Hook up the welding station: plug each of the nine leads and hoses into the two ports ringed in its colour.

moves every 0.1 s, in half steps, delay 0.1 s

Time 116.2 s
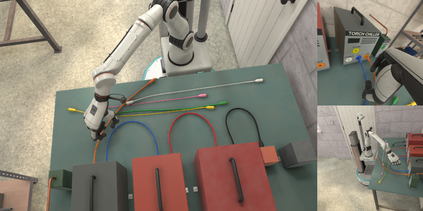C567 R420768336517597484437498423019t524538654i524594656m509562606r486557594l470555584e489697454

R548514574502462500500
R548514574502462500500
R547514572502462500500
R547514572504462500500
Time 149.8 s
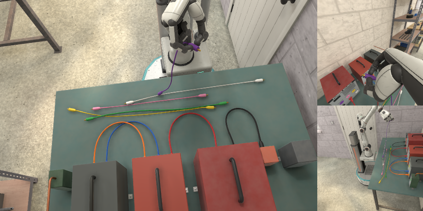C567 R517656368535577447417500445001t525550655i527580657m509564589r486561579l469559572e509691487

R597534480508498499500
R599536480508498497500
R597538480506498497500
R595542482506498497500
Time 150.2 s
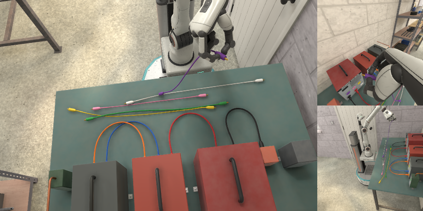C567 R541665363535580451417503445001t525550655i527580657m509564589r486561579l469559572e511691478

R591544483506498497500
R591546483506500495500
R591548483506500495500
R589550485504500496500
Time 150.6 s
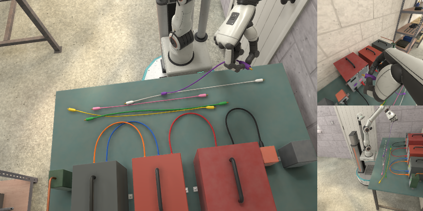C567 R562675359536581454417507445001t525550655i527580657m509564589r486561579l469559572e517691471

R587552485503502494500
R585556485503502494500
R583558484504502496500
R579562484506502495500
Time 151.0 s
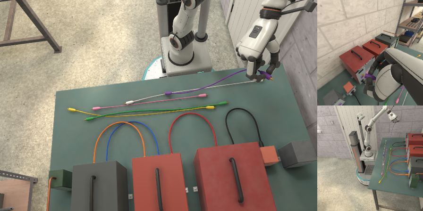C567 R579685356538581456416510447001t525550655i527580657m509564589r486561579l469559572e523693467

R577566484505504493500
R573568487503506494500
R569572487503506494500
R565578487503506494500
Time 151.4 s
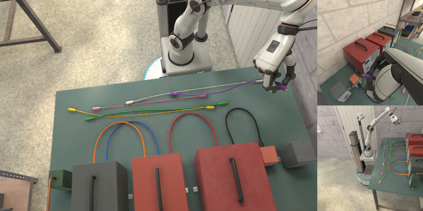C567 R597700352539581457414515451001t525550655i527580657m509564589r486561579l469559572e531695461

R559580486503508494500
R555582488503510494500
R551588489503510494500
R545590489503510494500
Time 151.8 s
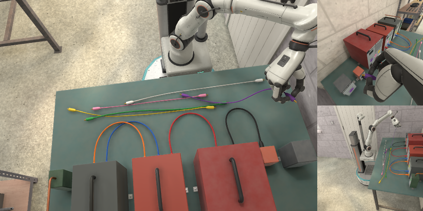C567 R611718349539581457412520457001t525550655i527580657m509564589r486561579l469559572e539699456

R539592490505512493500
R533594491505514493500
R529596491503514494500
R527596491501512494500
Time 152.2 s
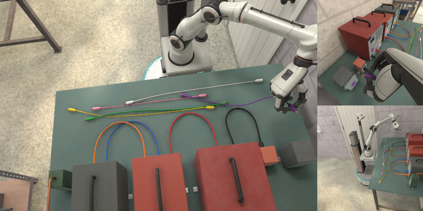C567 R621739346539581455409525466001t525550655i527580657m509564589r486561579l469559572e546703452

R527598489501514494500t501513494i501488494
R527598489503514494500
R527598487503514494500
R525596485503516494500
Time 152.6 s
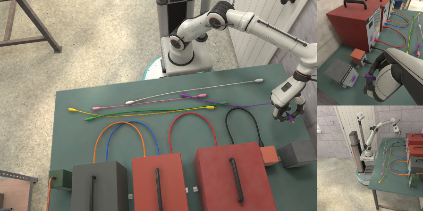C567 R628761343537580453407529477001t525550655i526580657m509564589r486561579l469559572e552708448

R522594484501516494500
R520588480501516494500
R516574478502514496500
R510558475500512498500
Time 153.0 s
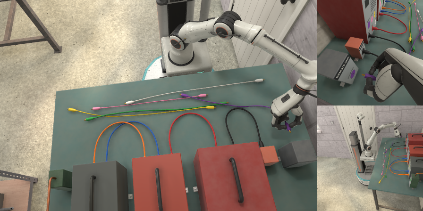C567 R633782339534579449406534489001t525550655i526580657m509564589r486561579l469559572e561717442

R504540478500510498500
R500524482500506498500
R499508492
hold
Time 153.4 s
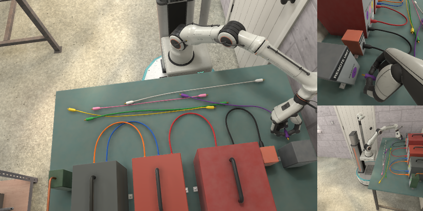C567 R635793333531579447406535497001t525550655i526580657m509564589r486561579l469559572e566726436

hold
hold
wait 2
R496496502
R496494502
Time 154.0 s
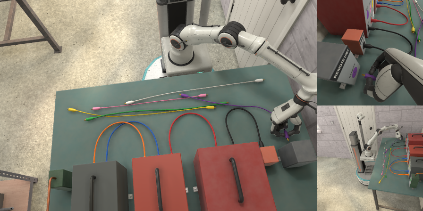C567 R635793333531579447406535497001t525550655i526580657m509564589r486561579l469559572e566726436

hold
hold
R498498498
R498500484
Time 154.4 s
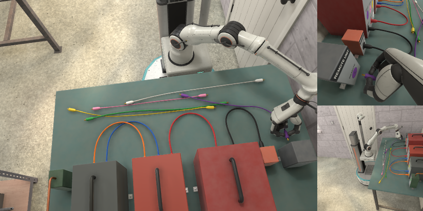C567 R635793333531579447406535497001t525550655i526580657m509564589r486561579l469559572e566726436

R497504472
R499504470
R500500478
R501496486
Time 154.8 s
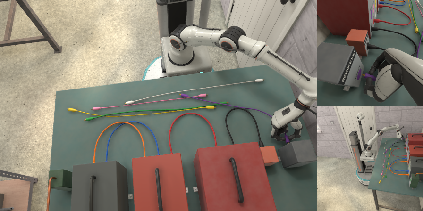C567 R635794328531579447406535497001t525550655i526580657m509564589r486561579l469559572e567730433

R499496492
R500498496
R498498496
R498498496
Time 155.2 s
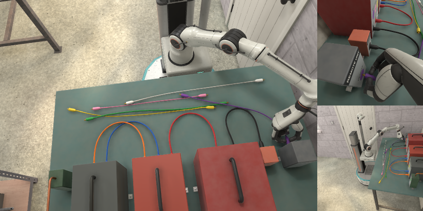C567 R635794326531579447406535497001t525550655i526580657m509564589r486561579l469559572e568733432

R497498494
hold
hold
hold
R498494498
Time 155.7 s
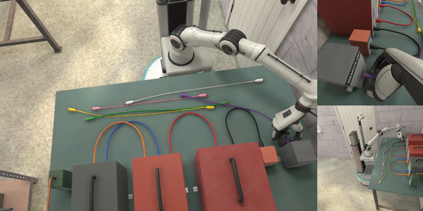C567 R635794325531579447406535497001t524550655i526580657m509564589r486561579l469559572e568733431

R498490496
R495488494
R495486492
hold
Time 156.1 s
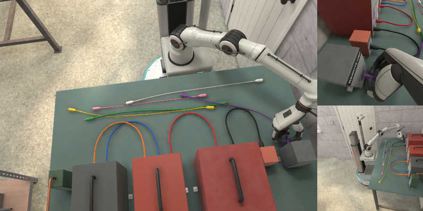C567 R635793325531579447406535497001t524550655i526580657m509564589r486561579l469559572e568734431

hold
hold
hold
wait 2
R497494494t502514493i503485491
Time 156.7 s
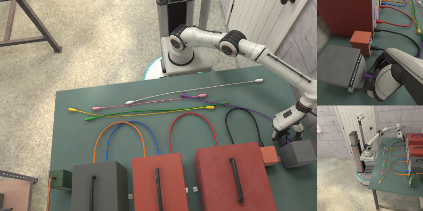C567 R635792324531579447406535497001t524550655i526580658m509564589r486561579l469559572e568734431

R499494490t502516492i504483490
R501494488
R501494486
R503492488i497483489
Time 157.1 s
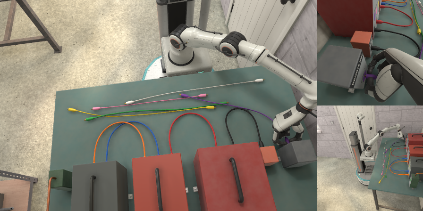C567 R635792323531579447406535498000t521551654i533580658m509564589r486561579l469559572e569736430

R503494490
Rt507515493
R500498496
hold
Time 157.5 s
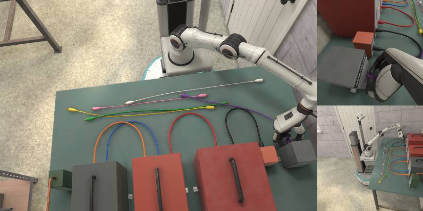C567 R635791322531579447406535497001t521550654i526581658m509564589r486561579l469559572e569738429

R500498496
hold
Rt505512495i503486492
R500498500t502504499i501495498
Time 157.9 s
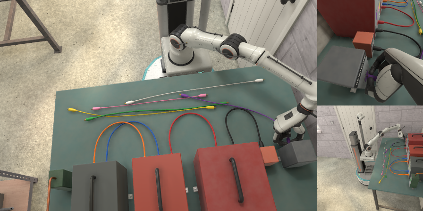C567 R635791322531579447406535497001t521550654i526581658m509564589r486561579l469559572e569738429

R498498502t500499500i500501500
R498498502t500498500
Rt500497500i500502500
Rt500497500i499503500
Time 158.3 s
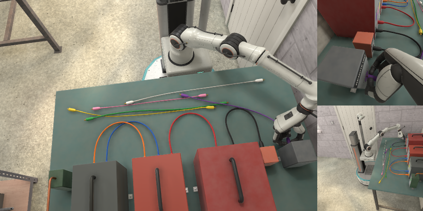C567 R635791322531579447406535497003t521549654i526582658m509564589r486561579l469559572e569737429

Rt501495500i499508499m500499502r500499502l500499502
Rt502495500i499508499m500499508
R499498506t502497500i499504499m500497510r500497508l501497507
R496502520500496500500t502499501m500499510r500498505l501498504
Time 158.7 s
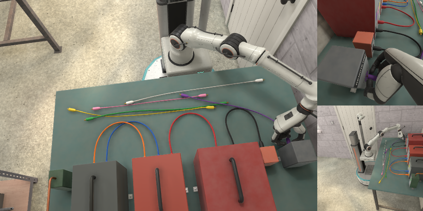C567 R635792322531579447406535497012t523544654i525590657m509563595r486560581l468558574e569737429

R493506535500492500500i500499500m500500508r500496506l501498507
R492506541500488500500m500500503r500497505l501499506
R492508541500490500500m499500503
R493504527500494500500r500500503
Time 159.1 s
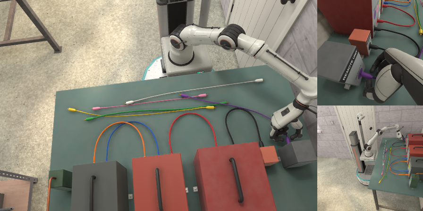C567 R635793329535579449407535490011t524543655i525590657m509561603r486555590l469555583e565728434

Rr500501502l501500501
Rm500501501
Rt500503500i500497500r500501502l500500501
Rt500505500i500495500
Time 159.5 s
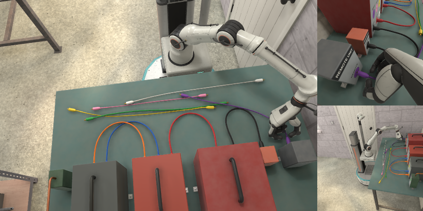C567 R635794331535579450407535489011t524543655i525590657m509561605r486556593l470555584e564724437

Ri501494500r500501501
Rt500503500i501494500
Rt500502500i501494500
Rt500502500i500494500
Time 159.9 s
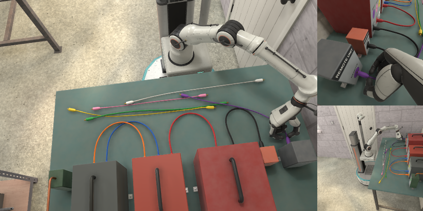C567 R635794331535579450407535489002t524549655i526582657m509562605r486557594l469555585e564724436

Rt500503500i500494500
Rt500504500i500494500
Rt500504500i501494499
Rt500500499i500498499
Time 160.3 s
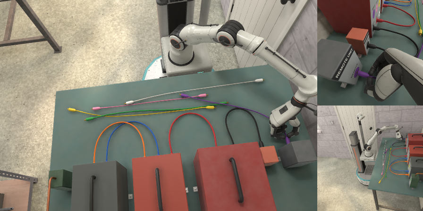C567 R635794331535579450407535489000t524551655i526577658m509562605r486557594l469555585e564724436

Rt501506497i501493496m500500498r500500498l501500498
Rt502512494i503487492m500499495r500500496l501501496
Rt502516492i503484490r500500496
Rm500500495r500500496l501501496
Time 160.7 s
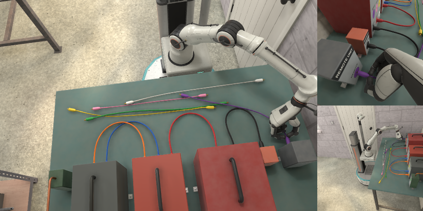C567 R635794331535579450407535489000t525552654i527576657m509561602r486557591l470556582e564724436

Rt502517492i501483490m500500495r500500496l501501497
Rm500500496r500500496l501501497
Rm500500496r500501496l500501497
Rm500500496r500501496l500500497
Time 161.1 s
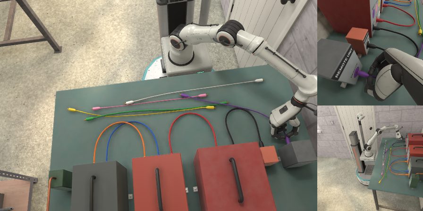C567 R635794331535579450407535489000t524553654i528575657m509561596r486557586l470557578e564724436

R498492498m500500496r499501496l500501497
R500488496m500501497r499501497l500501497
R501488492
R501492488m500502498r500502498l500501498
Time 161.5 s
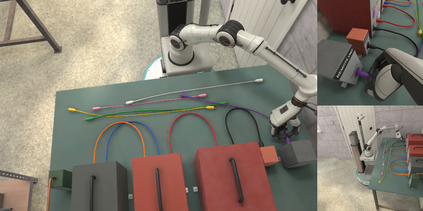C567 R635793331535579450407535489000t524553654i527575657m509562591r486558581l469559574e564724436

R498494484
R498494482
R500494478m500501499r499502499
R500494476
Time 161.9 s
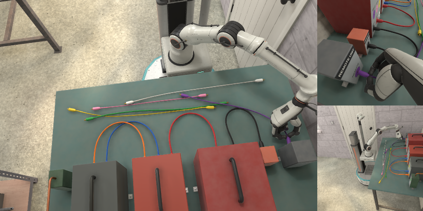C567 R636793331535579450407535490000t524553654i527575657m509564590r486560580l469560572e564725436

R500494476
hold
hold
R491496473
R487498471
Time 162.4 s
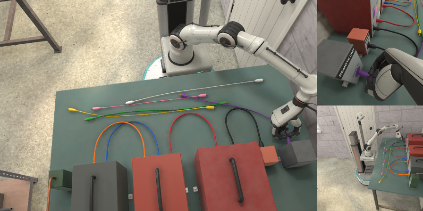C567 R636793331535579450407535490000t524553654i527576657m509564589r485561579l469560572e565726435

R487498473
hold
hold
R493494487
R491494493
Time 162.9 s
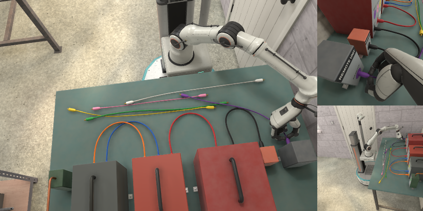C567 R635794329535579449407535489000t522553654i527576657m509564589r485561579l469560572e564725435

R492496499
R492496505
hold
hold
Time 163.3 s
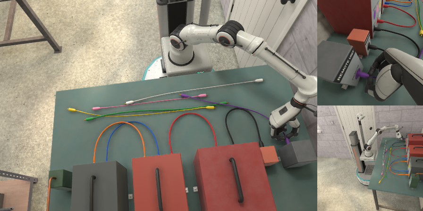C567 R634794330535579449407535489000t523553655i527575657m509564589r485561579l469560572e563724436

Rt504518491i503483489
R494494501t503512494i501490493m500499504r500499502l501499502
Rt502502497i500502497m500498509r500499506l501498505
Rt502495500i499510499m500498513r501496510l502496509
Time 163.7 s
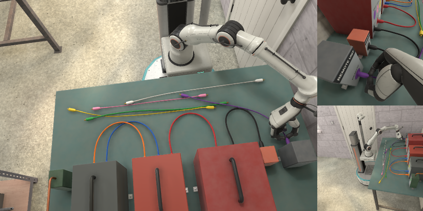C567 R634794330535579450407535489000t523553655i526575657m509564590r485561580l469559573e563724436

Rt502494500i499511500m500499510r500497511l501497509
Rm500500507r500499507
Rt500498500r500500503
R498496504m500500502r500500502l500500502
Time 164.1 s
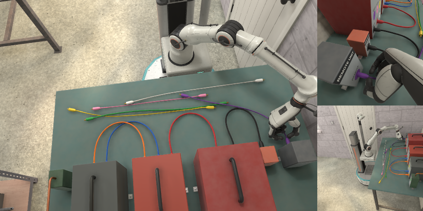C567 R633793330535579450407535489005t525547654i525586656m509562603r486557592l470555583e563723436

R495482513500502500500t500494500i499506500
R490464521502506502500t500492501i499508500
R469454535502516504500t500493500
R446458544504526504500t499497500
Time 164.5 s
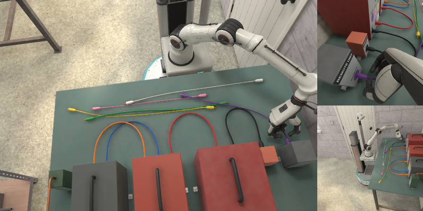C567 R632788333533579449406534492016t525540655i525593657m509562605r486557594l469555585e562721438

R428468547507530505500
R422484544507534507500
R422492542507536507500
R422494542509536507500
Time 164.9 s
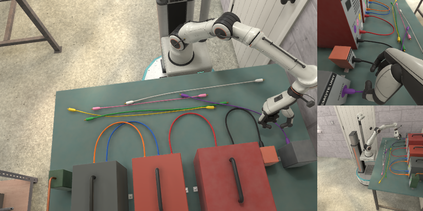C567 R618783341521582446406531512018t524539655i524595657m509562605r486557594l469555585e558715441

R422496542511536507500
R424498540511536505500
R426498540509536505500
R426498540509536505500
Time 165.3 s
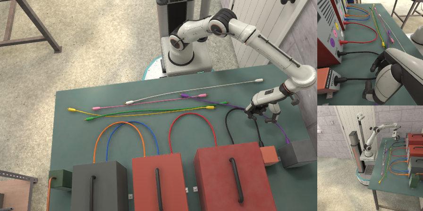C567 R601783350504586448411527537018t524539655i524595657m509562605r486557594l469555585e553711442

R424500540511536505500
R423500538513536505500
R425500538512536503500
R426500540510538503500
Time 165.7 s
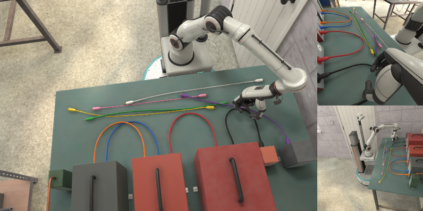C567 R583783360488589456425521563018t524539655i524595657m509562605r486557594l469555585e546707443

R424500540510538501500
R425498538512536501500
R423498538512536501500
R424500540510536499500
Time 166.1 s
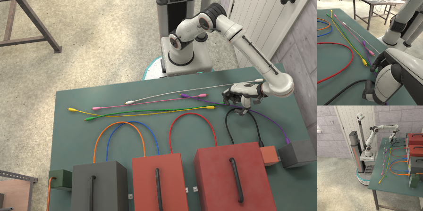C567 R568783367479591465442517580018t524539655i524595657m509562605r486557594l469555585e540704444

R426500540510536499500
R426500540512536499500
R423500538512536497500
R421498538510536497500
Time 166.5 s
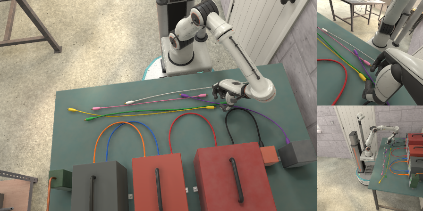C567 R552783376473594478465512593018t524539655i524595657m509562605r486557594l469555585e531700446

R422498540510538497500
R420500540510538495500
R420500540508536495500
R422502540508534495500
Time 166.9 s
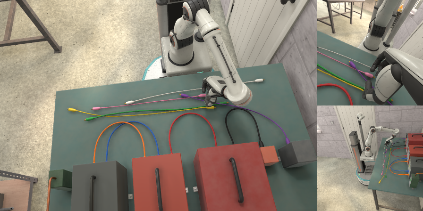C567 R533783386473596493495506600018t524539655i524595657m509562605r486557594l469555585e520696452

R431510535508530495500
R444520528506524495500
R468526517504516498500
R487528509502510500500
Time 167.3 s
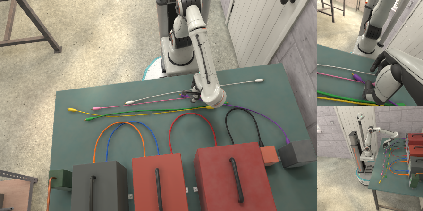C567 R521786393476597502514502599018t524539655i524595657m509562605r486557594l469555585e515695454

R498518504
hold
hold
R498498500
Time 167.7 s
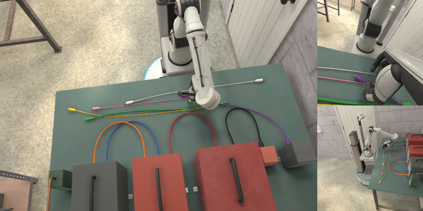C567 R519790394476597504519501598018t524539655i524595657m509562605r486557594l469555585e515695454

hold
hold
R500500500
hold
R500500502
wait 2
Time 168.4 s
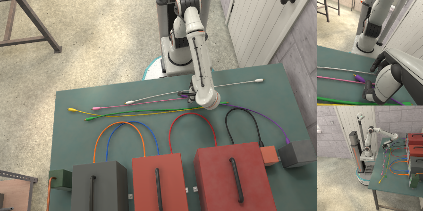C567 R519790394476597504519501598018t524539655i524595657m509562605r486557594l469555585e515695453

hold
R484514504500506500500
R470530505500512500500t501505500i500497500
R462544506500514500500t501507500i501491500
R469548507500512500500i500493500
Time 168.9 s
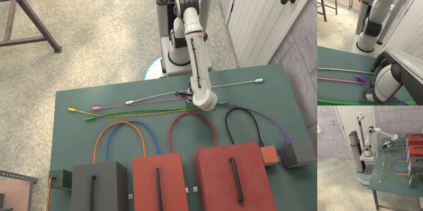C567 R516793394476597505523501597017t524540655i524594657m509562605r486557594l469555585e514695453

R480542506t500502500i501495500
R492532503i500496500
R498516502498500500500t499501500
R500506502t500498500i500499499
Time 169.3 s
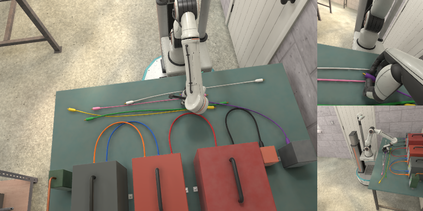C567 R511803395476597506528501596007t525545654i525586657m509562605r486557594l469555585e513696449

Rt500502500i501496498m500500499r500500499l501500499
Rt499500502i500497500m499500500r500500499l501500500
Rt499499502i500496501m500500501r499500500
Rt499500501i500500501r500500501
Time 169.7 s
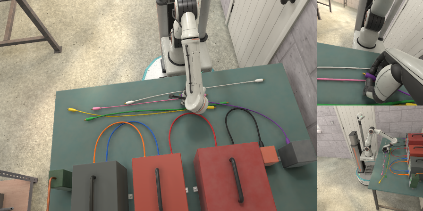C567 R511803395476597505529502596005t525546653i526583656m509561605r486557593l470555585e513696450

Rt500505499i501495497m500501498r500500498l500501498
Rt500510498i502491495m500499495r500500496l501500496
Rt500512497i502489494m500500495r500500496l501500496
Rm500500495r500500496l501501496
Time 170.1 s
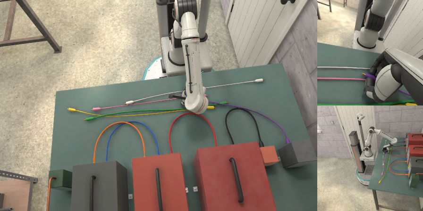C567 R511803395476597505529502596002t525548652i526580655m509562603r486557592l470556583e513696450

Rm500500495r500500496l501501496
Rt501511497m500500496r500501496
Rm500500496r500501496l500501497
Ri502490496m500500496r500501496l500501497
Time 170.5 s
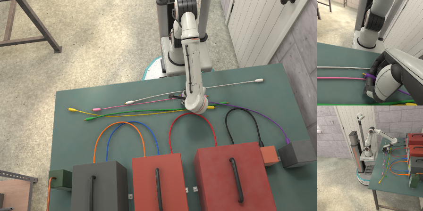C567 R511803395476597505529502596000t525549653i526580655m509561596r486557586l470557577e513696450

Rm500500496r500501496l500501497
Rm500501497l500501497
Rt500512497i501489495m500501497r499502498
hold
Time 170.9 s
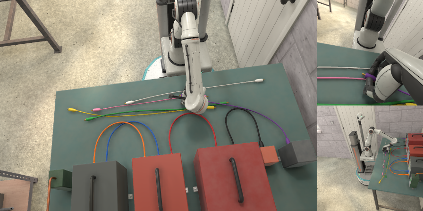C567 R511803395476597505529502596001t525549653i527579656m509562591r486558581l469558573e513696450

R500494504502498500500m500502498r499502498l500501499
R500474504502496500500
R504448498500488502500t501512495r500502499
R511426487500478504500
